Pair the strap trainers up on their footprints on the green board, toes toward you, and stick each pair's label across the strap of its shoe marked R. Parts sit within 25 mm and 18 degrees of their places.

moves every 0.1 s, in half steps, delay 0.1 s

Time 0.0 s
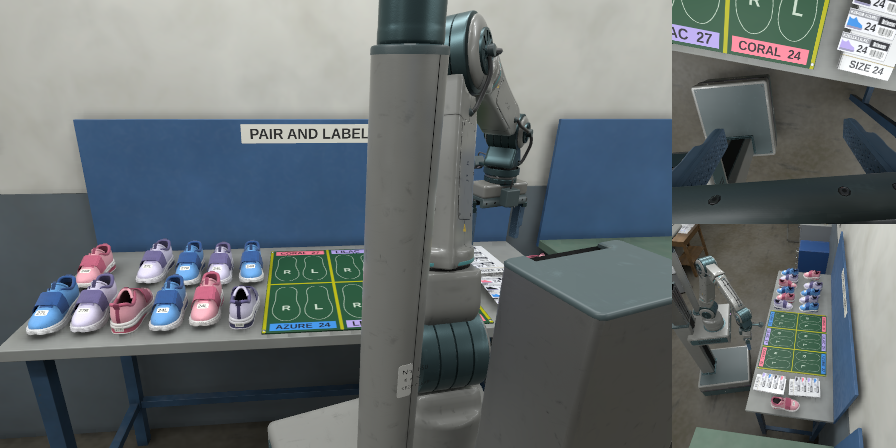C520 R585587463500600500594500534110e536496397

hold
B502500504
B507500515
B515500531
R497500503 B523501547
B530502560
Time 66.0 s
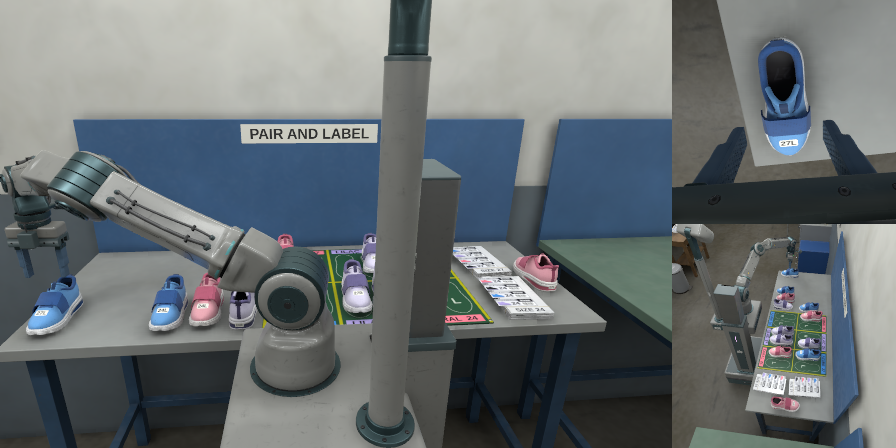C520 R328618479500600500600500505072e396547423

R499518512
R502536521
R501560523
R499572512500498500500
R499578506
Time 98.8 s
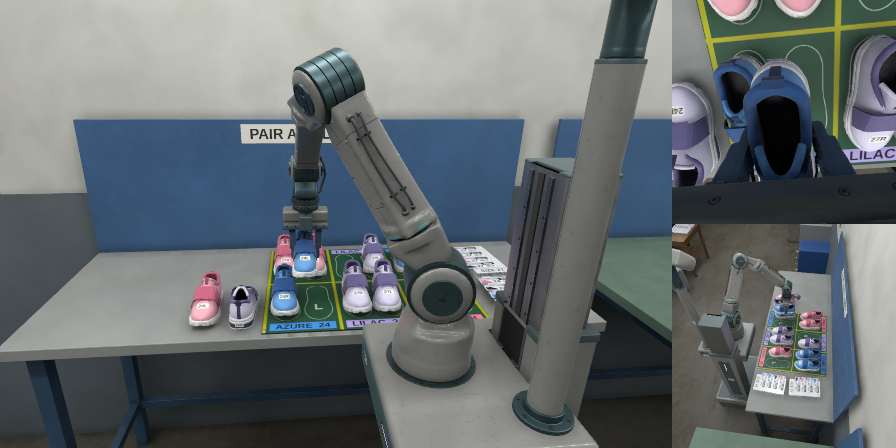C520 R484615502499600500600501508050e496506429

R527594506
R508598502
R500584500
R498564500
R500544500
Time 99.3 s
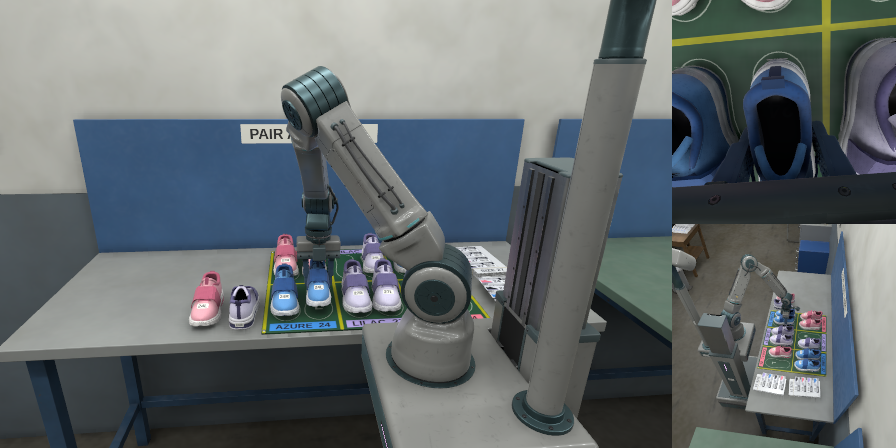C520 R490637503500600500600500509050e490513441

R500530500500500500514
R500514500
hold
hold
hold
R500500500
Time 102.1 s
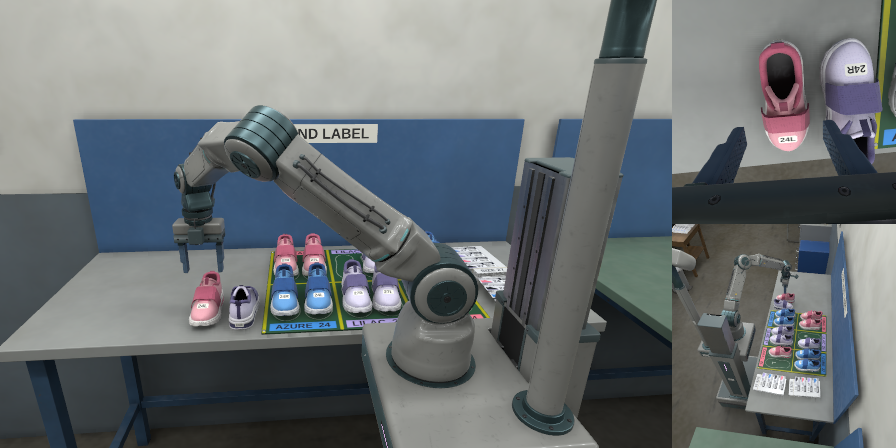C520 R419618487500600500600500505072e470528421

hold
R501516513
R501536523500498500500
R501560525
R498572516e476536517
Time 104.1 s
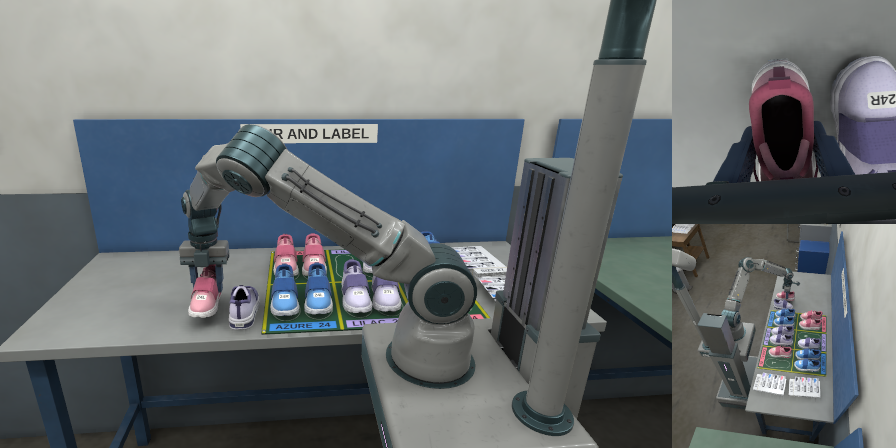C520 R419631491499600500600501506047e466535425

R502424502
R502462500
R500486500
hold
hold
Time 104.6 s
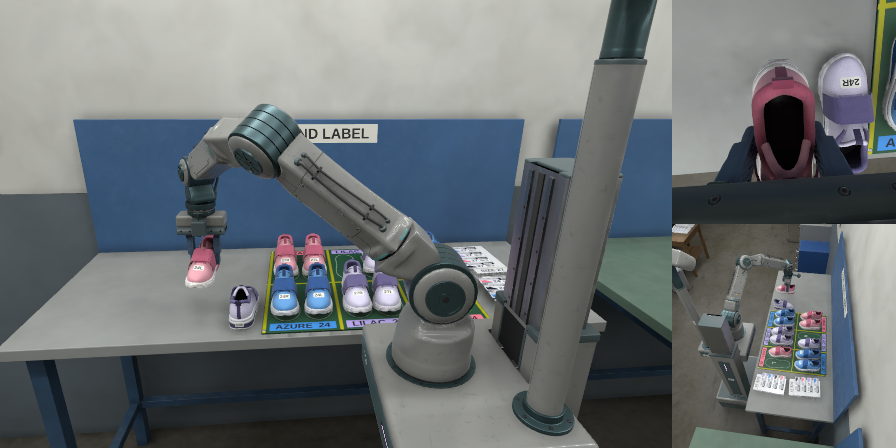C520 R420615491499600500600501506047e470528424

hold
R528500502e506490491
R562500506
R600496512
R622496515
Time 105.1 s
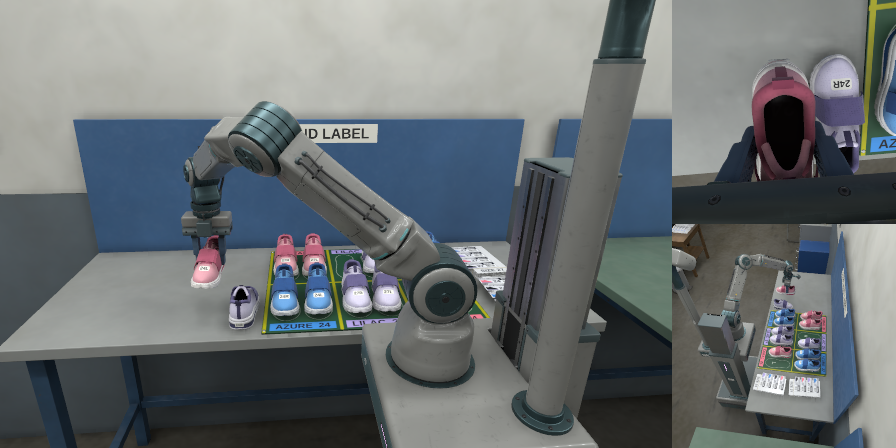C520 R425615492500600500600500506047e472525423

R633498517
R636498516
R636498516500498498500e554456508
R636498516e553460510
R634498515e554462514
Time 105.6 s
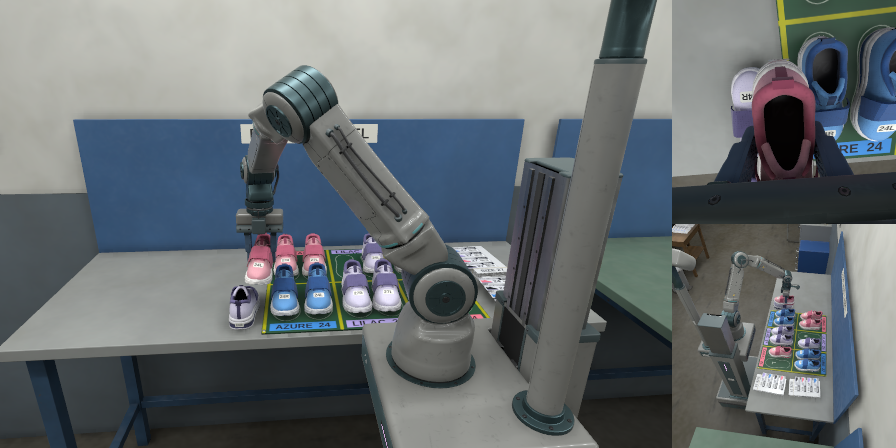C520 R457614496499600500600501507047e486512424

R636498516e559464519
R636498516e559468521
R636500516e558472523
R636498516e556476525
R636498516e554480526
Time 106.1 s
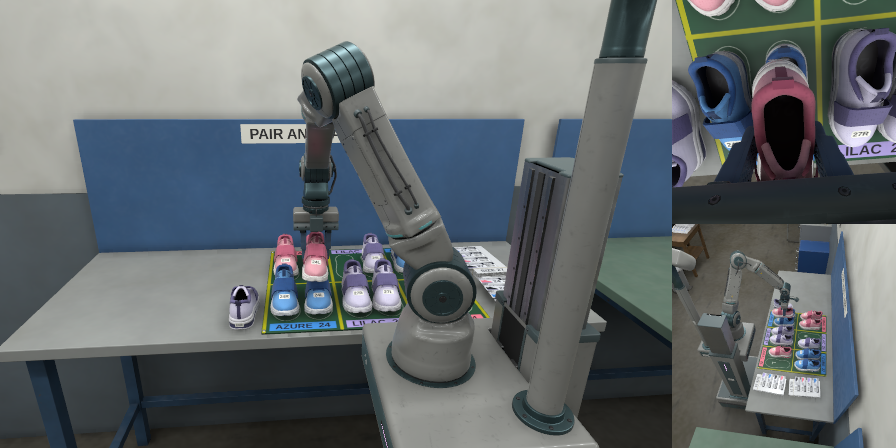C520 R491614500499600500600500507047e501503429

R636498516e549484527
R636498516
R635498518500498500500
R635498518
R636498516
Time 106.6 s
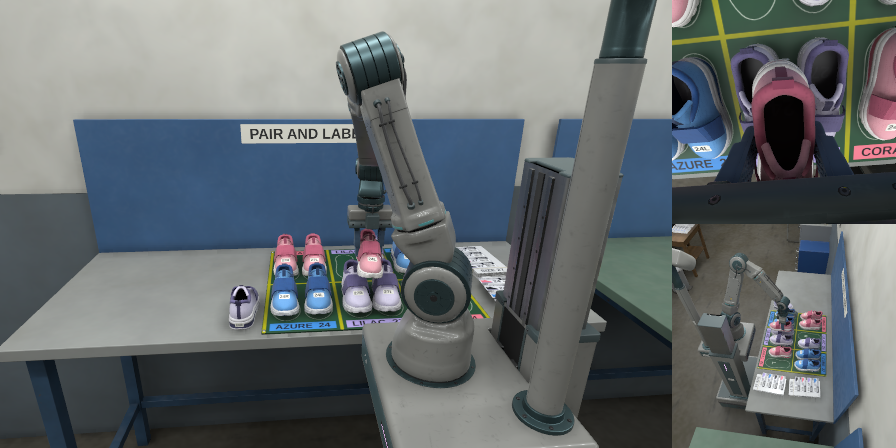C520 R526614504499600500600501508047e514499437

R634498515500500498500
R634498515
R635498518
R635500518500500498500
R630506517e534524569
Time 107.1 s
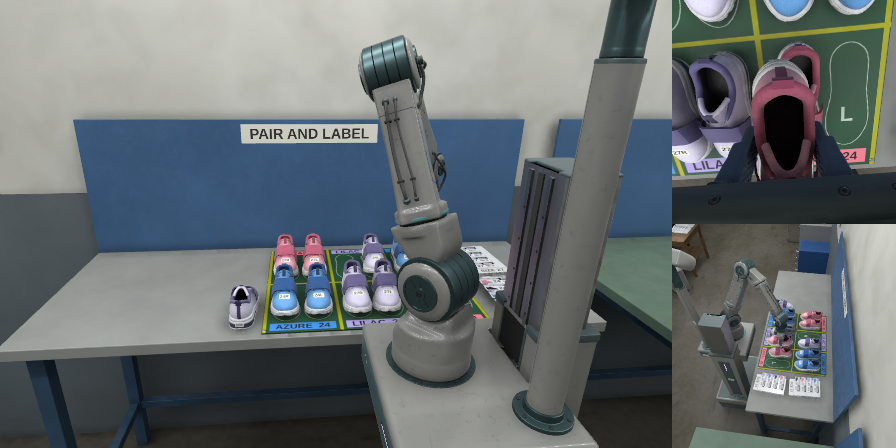C520 R560614508499600500600501508047e524500449

R602534512e528532576
R568566509
R532592505
R510598502
R500586500
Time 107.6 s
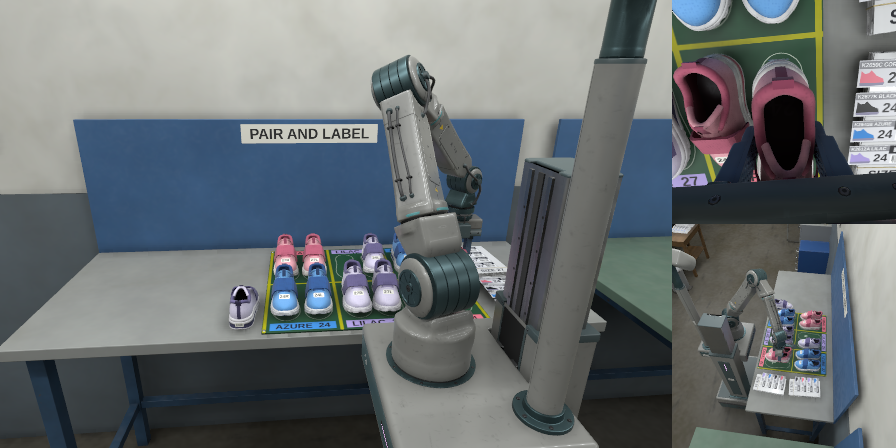C520 R582625511500600500600500509047e531508468

R498566500
R500544500
R500528500500500500517
R498520498
hold
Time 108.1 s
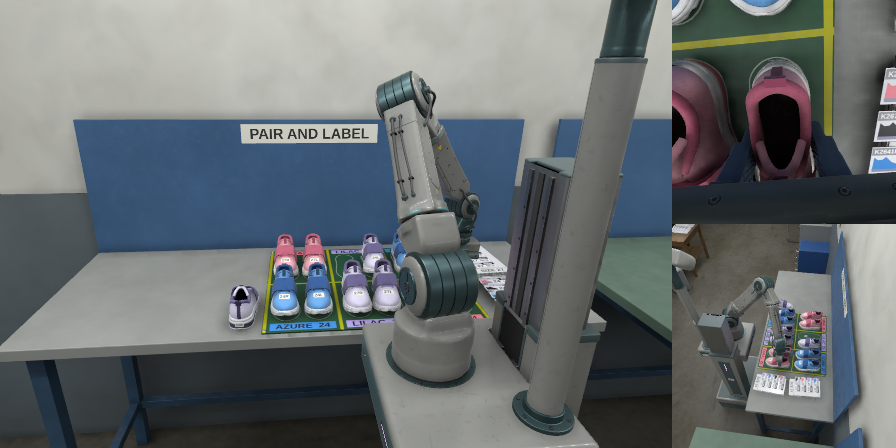C520 R582639511500600500600500508047e534514477

R502496502
hold
R500490502500500500488
hold
hold
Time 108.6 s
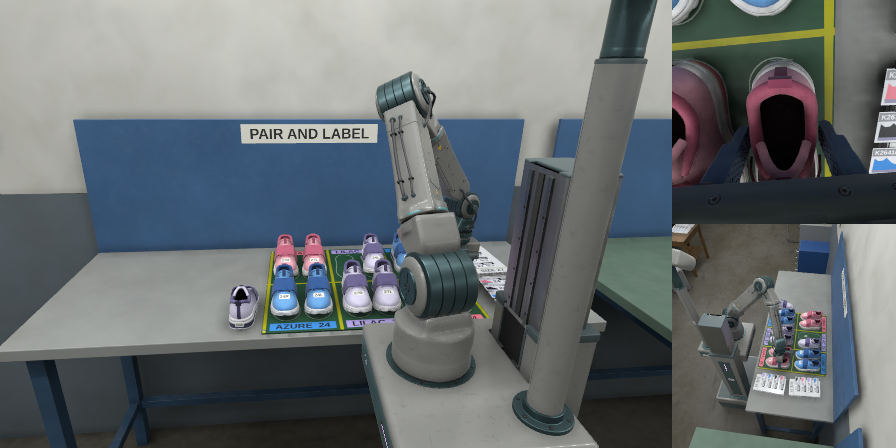C520 R583639511500600500600500508055e534515477

hold
R500502500500500500514
hold
hold
hold
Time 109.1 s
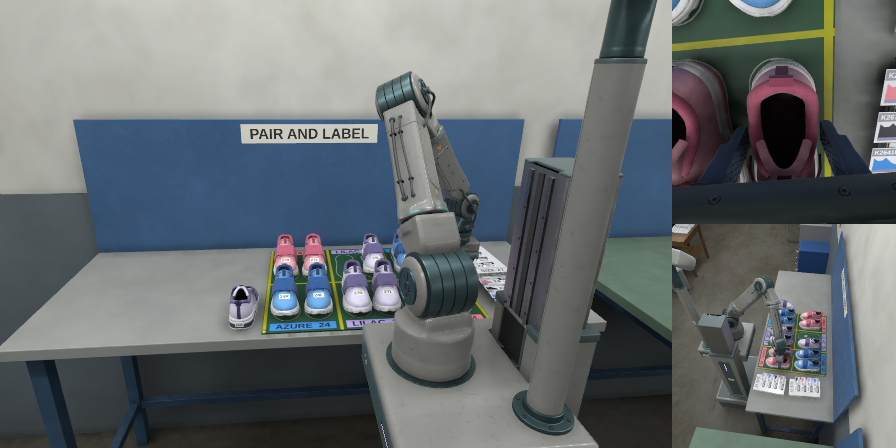C520 R582639511500600500600500508066e534515477

hold
hold
R500472500
R498442498
R489416495502492500500
R471414493500482500506
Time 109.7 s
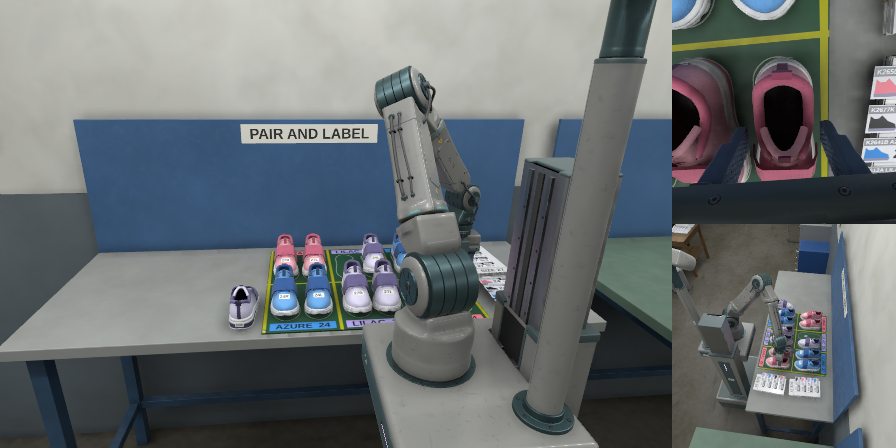C520 R582632511500600500600500509066e533512474

R433430487500458500500
R398458479500436500500
R377480475500420500500
R370492475500416500500
R366498474500414500500
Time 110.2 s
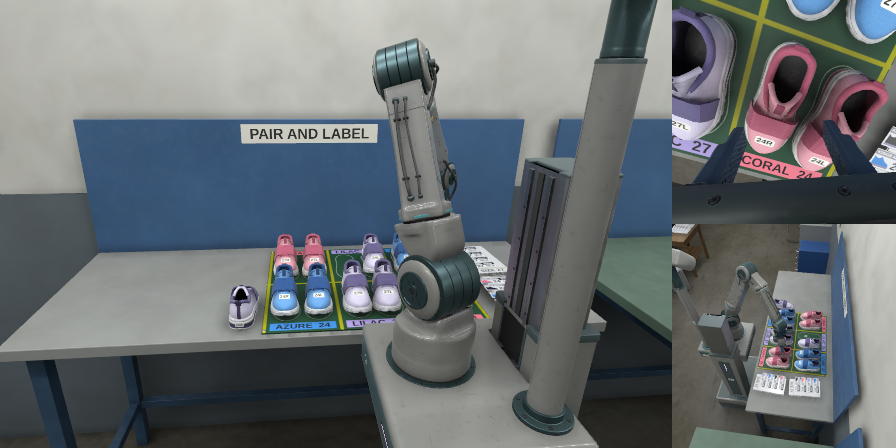C520 R561619507500600500584500554072e529500453

R366500474500416500500
R366498474500416500500
R368498475500416500500
R368498475500414500500
R368498475500414500500
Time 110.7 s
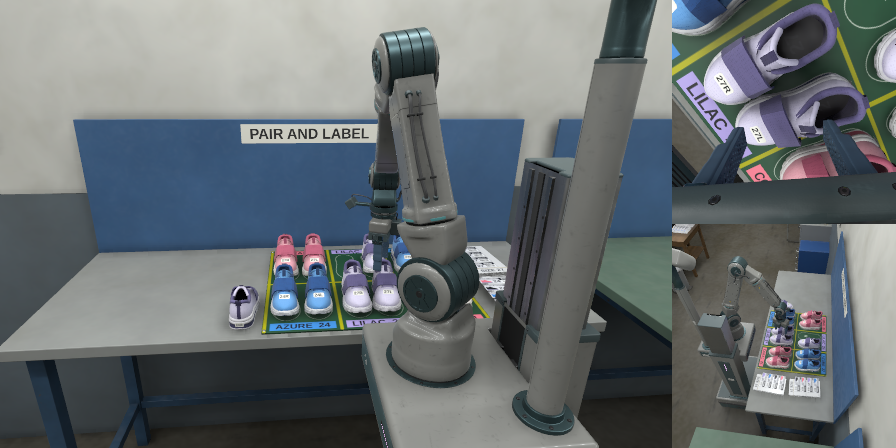C520 R527619500501600500525499597072e528496440

R366496476500416502500
R366496474500416502500e465504490
R368498475500416500500
R368498475500416500500
R368498475500416500500
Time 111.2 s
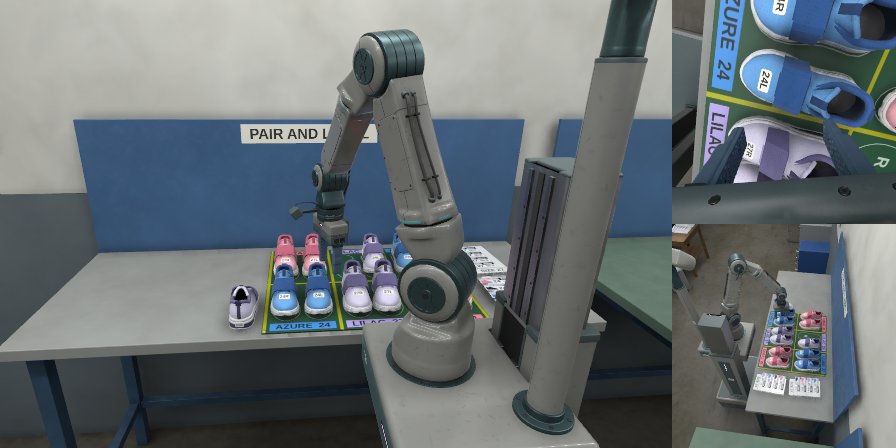C520 R494618494501600501452500588072e520497436

R368498475500414502500
R366498474500414502500
R368498475500416500500
R372498476502418500500
R380498477502424500500
